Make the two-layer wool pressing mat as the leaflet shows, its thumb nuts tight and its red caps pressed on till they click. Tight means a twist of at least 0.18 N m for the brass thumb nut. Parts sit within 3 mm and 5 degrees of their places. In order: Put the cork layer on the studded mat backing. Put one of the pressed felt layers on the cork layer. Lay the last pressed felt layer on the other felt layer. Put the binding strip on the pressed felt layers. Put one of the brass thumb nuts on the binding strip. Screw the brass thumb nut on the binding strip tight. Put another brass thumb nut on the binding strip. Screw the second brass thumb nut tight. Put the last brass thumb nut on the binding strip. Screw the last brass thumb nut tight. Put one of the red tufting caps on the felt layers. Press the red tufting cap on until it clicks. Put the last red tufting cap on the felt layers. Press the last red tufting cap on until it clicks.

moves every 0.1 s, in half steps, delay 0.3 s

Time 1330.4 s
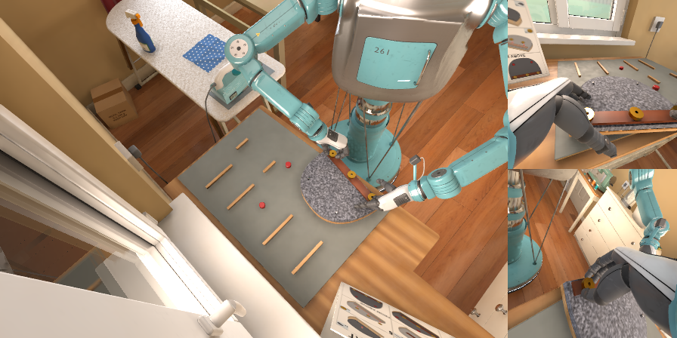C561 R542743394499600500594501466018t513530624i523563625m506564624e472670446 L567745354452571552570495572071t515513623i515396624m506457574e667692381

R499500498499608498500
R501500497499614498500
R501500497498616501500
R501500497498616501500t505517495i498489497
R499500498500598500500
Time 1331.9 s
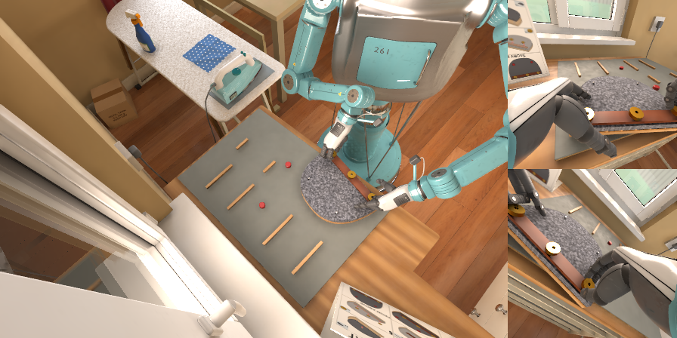C561 R543743393501600499420500440020t515529624i523564625m506565625e520722462 L567745354452571551570495572071t515513623i515396624m506457574e667692381

R499502498500392500500t499494500i500506500m500505500
R499500498500388500500t499496500e373444524
R502500499499386498500
R500500500501386497500m501501500
R500500500501386497500 Lm500498505
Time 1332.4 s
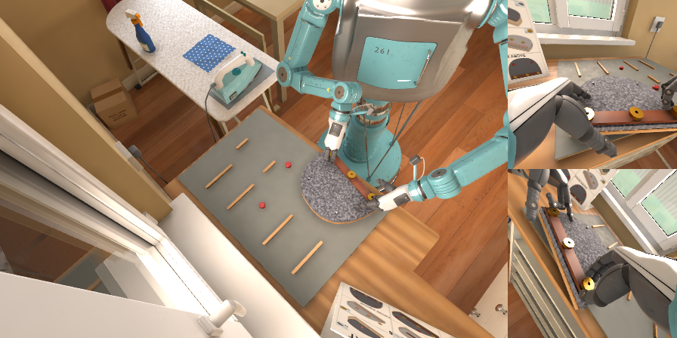C561 R543743394500600500463500407030t516524624i524569626m506569625e509719470 L567745354452571551570495572071t515513623i515396624m506457574e667692381

R499500498501386497500
R497500497501388497500m500501500
R497498497501388497500
R498498496501388497500
R500498496501386497500e522492422 Lm500498505
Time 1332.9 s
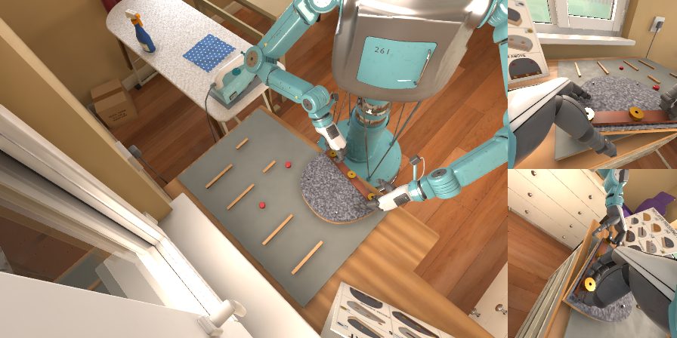C561 R543743394499600500560501420034t515522624i524572626m507571625e482700467 L567745354452571551570495572071t515513623i515396624m506457574e667691381

R500500496501386497500
R501500497501386497500
R501500497499386498500
R501498497500386500500
R499498498501386502500e554474414
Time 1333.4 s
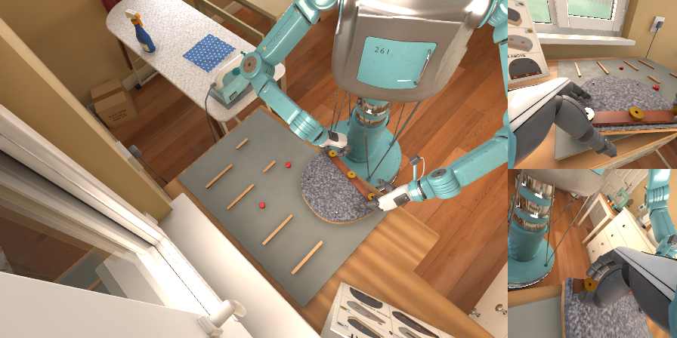C561 R542743394499600500600501509035t515522624i524572626m507572625e483694449 L567745354452571551570495572071t515513623i515396624m507457574e667691381

R501500497501386502500e547450413
R500500496501386502500e541428416 Lm499498505
R498500496501386502500e542416422
R498500496501388502500e543420435
R498500496500390500500e543428445
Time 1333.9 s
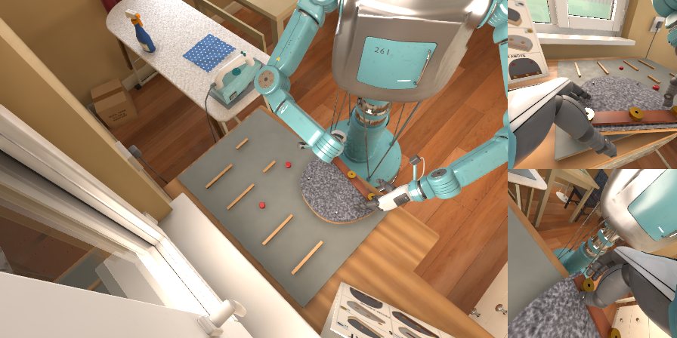C561 R543743394501600499544501590035t515522624i524572626m507572625e496688427 L567745354452571551570495572071t515513623i515396624m507457574e667692381

R499500498502408499500e534446463
R497500499503436501500
R499500498501466502500 Lm500499505
R499502498500488500500
hold
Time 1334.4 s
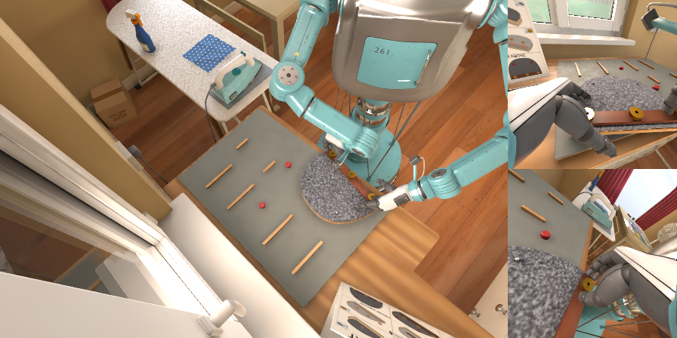C561 R543743394501600500450501587035t515522624i524572626m507572625e506669411 L567745354452571552570495572071t515513623i515396624m506457574e667692381

R499502498500500500500
hold
hold
Lm501498505
hold
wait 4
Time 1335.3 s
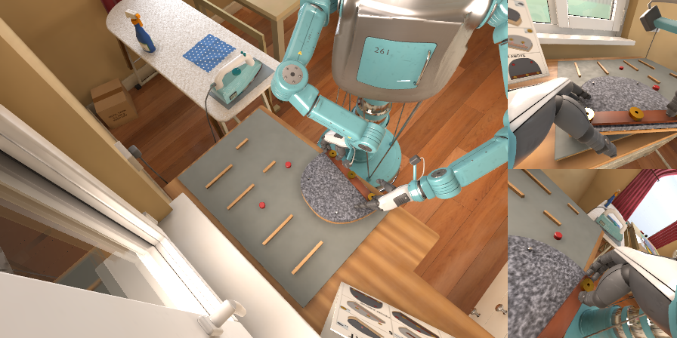C561 R542743394500600500437500578035t515522624i524572626m507572625e507668410 L567745354453571552570495571071t515513623i515396624m507457574e667692381

hold
hold
Lm499499505
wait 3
Rt500503500i500495499m500497500
Rt500509500i500493499m500492500
Rt500510500i500494500m500490500 Lm499499505
Rt500501500i500496500m500495500
Rt500498500i500495500m500496500
Rt500506498i500498499m500498499
Rt501515496i499496498m500496498 Lm500498505
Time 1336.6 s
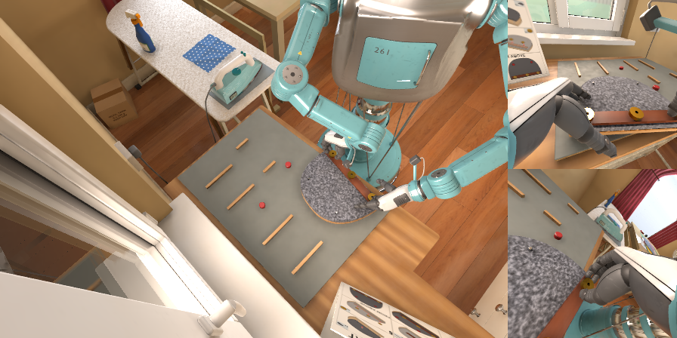C561 R542743394500600500437500578022t515527625i524565625m507564625e507668410 L567745354452571552570495572071t515513623i515396624m506457574e667692381

Rt502522494i499494498m499493497
Ri499493498m499492497
hold
R498500501500504500500
R498500501500518500500 Lm501498505
R498502501502538499500
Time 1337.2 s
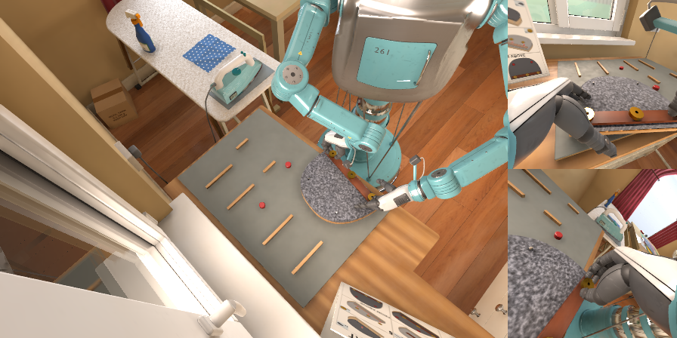C561 R543743394500600500437500578019t516529624i524563625m506562625e507668410 L567745354452571552570495572071t515513623i515396624m506457574e667692381

R498502501502572499500e480510513
R498502501502598499500
R498502501500612500500
R498502501502614499500e441514540
R498500501502614499500
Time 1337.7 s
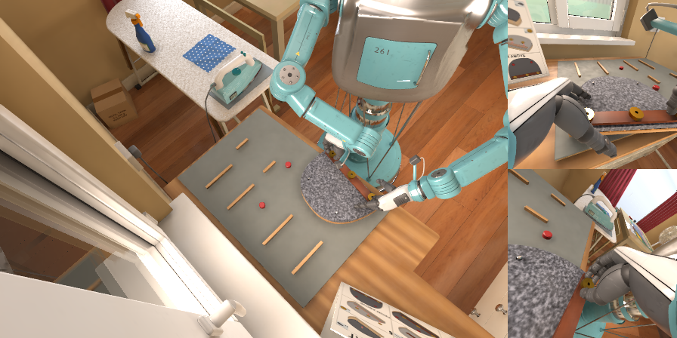C561 R543743394500600500461501592019t516529624i524563625m506562625e505669412 L567745354452571552570495571071t515513623i515396624m507457574e667692381

R500500500502614499500 Lm499499506
R500500500502614499500e427504568
R500502500502614499500
R500502500502616499500
R498500501501614497500e439490580
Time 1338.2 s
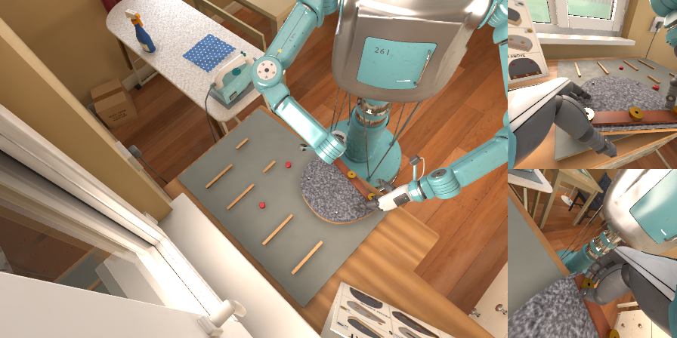C561 R543743394500600499557501582019t515529624i524563625m506562625e490673423 L567745354452571552570495571071t515513623i515396624m507457574e667692381

R498500501499604498500
R500502500500594500500
R501502502501588497500i499492498m500490496e473500552 Lm500498505
R501500502501584497500e482528558
R503500501501584497500e496560563
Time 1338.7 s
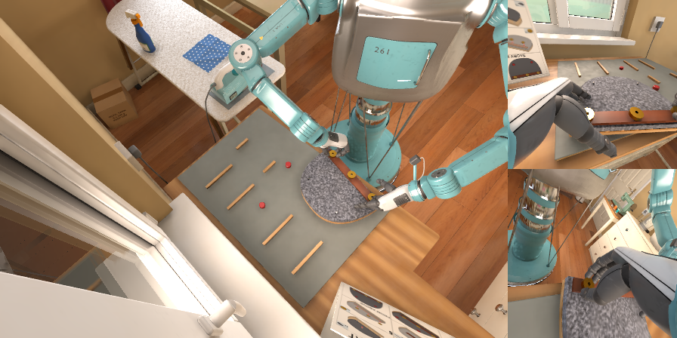C561 R542743394499600500600501496018t515530624i524563625m506563625e474671441 L567745354452571551570495572071t515513623i515396624m506457574e667691381

R503502501500592500500e510580566
R503502501500602500500
R500500500499610498500
R499500498497614499500 Lm499498505
R501500497498616501500
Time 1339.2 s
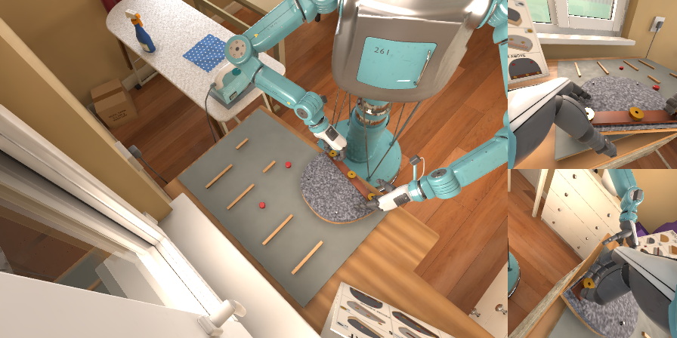C561 R543743394499600501568501427018t514530624i524563625m506563625e472680456 L567745354452571551570495572071t515513623i515396624m506457574e667691381

R501500497500614500500
R499500498500598500500
R499500498500574500500 Lm500498505
R499500498501558502500e555532475
R501498497498552501500e559534485
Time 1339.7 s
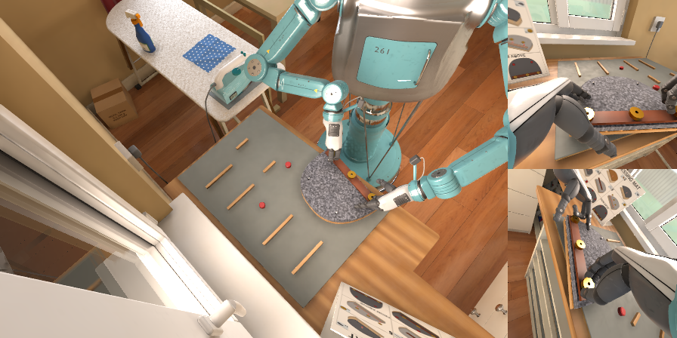C561 R543743394500600500475500403018t515530624i524563625m506563625e487702457 L567745354452571551570495572071t515513623i515396624m505457574e667691381

R506496493498546501500t501511497i499495498m500494497e611572533
R500498496500542500500t500502500i500499500m500499500e652586570 Lm501498505
R497502499502536499500t501500500i500502500m500501500e644562562
R496502502501512502500t502499500i500502500m500501500e585528543
R497502499499480503500t501499500i500503500m500502500
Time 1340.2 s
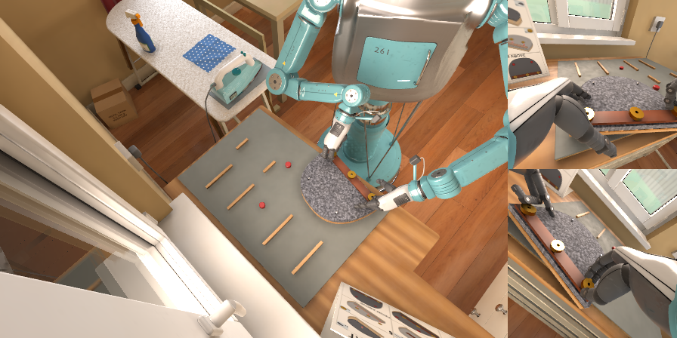C561 R543743393500600499428500431019t514529624i524562625m506563625e507715456 L567745354453571551570495572071t515513623i515396624m505457573e667691381

R497502499499442503500t501498499i500503500m500502499
R499502498501412502500t500494499i500506500m500506499
R499502498500396500500t500494500m500505500
R501500497499392498500t500496500
R502500499499390498500t500499500e379438513
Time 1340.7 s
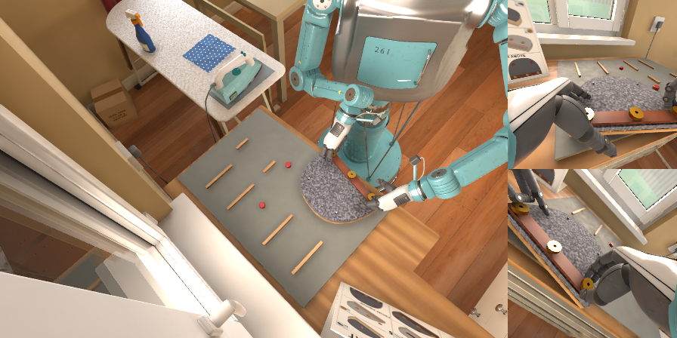C561 R543743394500600500431500428025t515526625i524566625m506566625e521723467 L567745354452571552570495572071t515513623i515396624m507457574e667691381

R502500499499390498500t500501500
R500500500501392497500
R497500499501392497500 Lm499499505
R497500499501392497500
R498498496501394497500
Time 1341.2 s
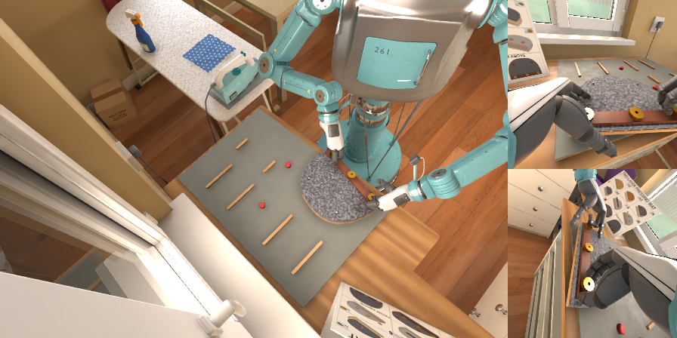C561 R543743394499600500520500402035t515521624i524571625m506571625e492710472 L567745354452571552570495572071t515513623i515396624m507457574e667692381

R498498496501394497500
R498498496501392497500
R501500497501392497500
R501500497501392497500
R501500497501392497500
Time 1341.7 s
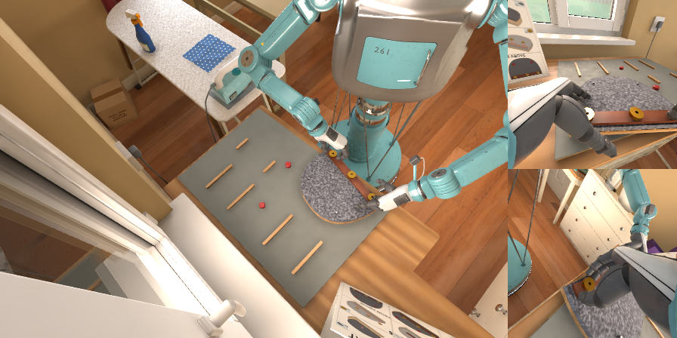C561 R542743394499600500592501461034t515522624i524571625m506571625e480695459 L567745354452571551570495572071t515513623i515396624m506457574e667692381

R501498497500392500500
R499500498500392500500
R499500498501392502500e552470420
R500500496501390502500e542444418 Lm500499506
R500498496501392502500e537424417
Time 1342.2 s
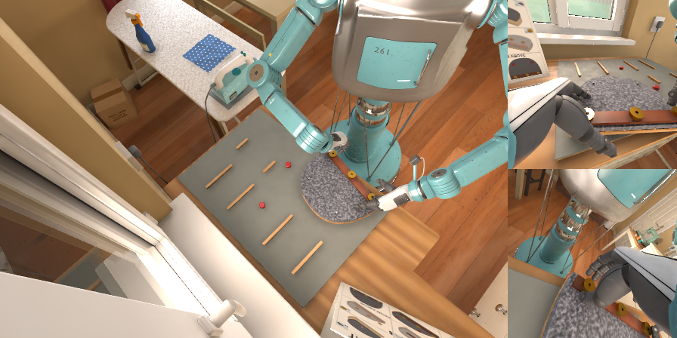C561 R543743394500600499584500554034t515522624i524571625m506571625e489693438 L567745354453571551570495572071t515513623i515396624m506457574e667692381

R498500496501394502500e538422428
R498500496500394500500e541428440
R499500498500392500500e541434451
R499502498500394500500e537450466
R499502498500416500500
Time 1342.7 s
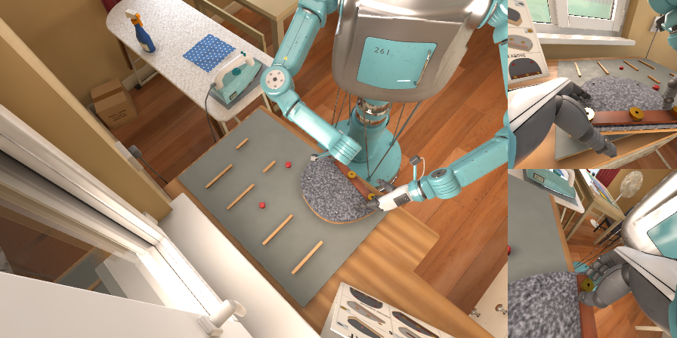C561 R543743394500600500502500600034t515522624i524571625m506571625e500678418 L567745354452571552570495572071t515513623i515396624m506457574e667692381

R499500498500444500500 Lm500498505
R499502498501470502500
hold
R501500497500498500500
hold
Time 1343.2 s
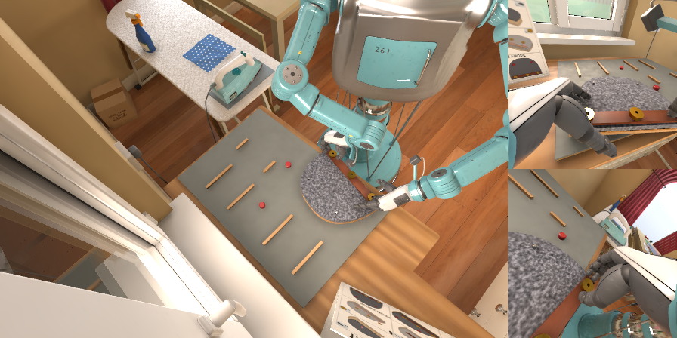C561 R542743394500600500429501570034t515522624i524571625m506571625e507668410 L567745354452571551570495572071t515513623i515396624m506457574e667691381

Lm500498505
hold
R500502500
hold
R499502498
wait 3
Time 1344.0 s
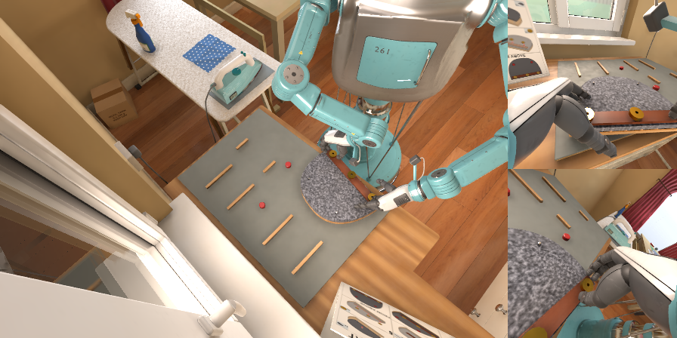C561 R542743394500600500425500566034t515522624i524571625m506571625e508667410 L567745354452571551570495572071t515513623i515396624m506457574e667691381

hold
hold
Lm500498504
hold
hold
Lm500498505
hold
hold
hold
hold
hold
hold
Lm499499506
hold
hold
hold
hold
hold
hold
hold
hold
hold
hold
hold
hold
Lm500498505
hold
hold
hold
hold
hold
hold
Lm501499505
hold
hold
hold
hold
hold
hold
hold
Lm499498505
hold
hold
hold
hold
hold
Lm499499505
hold
hold
hold
hold
hold
hold
hold
hold
hold
hold
hold
Lm501498506
hold
hold
hold
hold
hold
hold
hold
Lm499499505
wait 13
R502500499t500503500i500497500m500497500
R504500498t500509500i500492500m500491500
Rt500511500i500489500m500489500
R501502497500502500500t500503499i499499499m500498499
R499502498502516499500t501511496i499497498m500497497
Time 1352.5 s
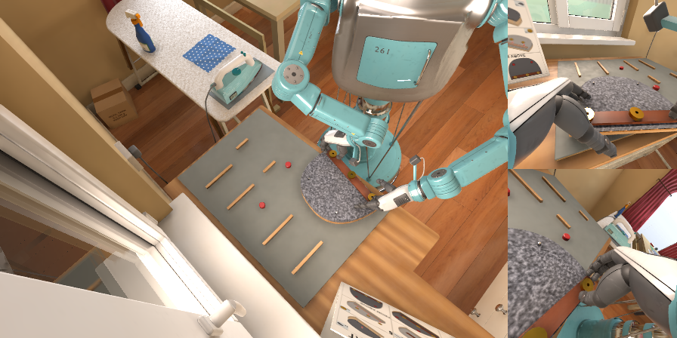C561 R543743394500600500425500566031t515524624i524570625m506569625e508667410 L567745354452571552570495572071t515513623i515396624m506457574e667691381

R499502498502534499500t502523492i498492497m500492495
R499502498500564500500t503528489i498488496m499489495
R499502498500590500500i498488496e476514515
R497502499500604500500t504527490i498486496m499488496
R498500501502606499500
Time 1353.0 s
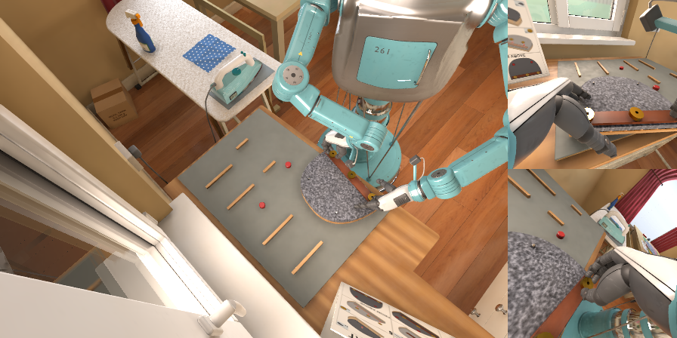C561 R543743394500600500438500578019t515530623i524564624m506563624e508668410 L567745354452571552570495572071t515513623i515396624m506457574e667691381

R498500501502606499500e446512535
R498502501502608499500t504528489
R500502500500608500500
R500502500500608500500e431506562
R498502501502608499500
